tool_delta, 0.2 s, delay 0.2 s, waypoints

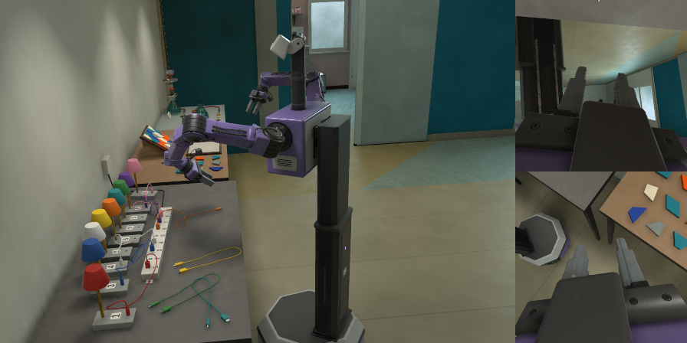R -60 604 2527, -45 77 -46, -76 -5 65, 40. L -253 772 1925, 68 65 34, -24 -24 94, 40. Base. Camera 1757, -2 36 93, 100 4 0

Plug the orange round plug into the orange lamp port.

R500500500500500501500 L519499534500491478500 B500500500
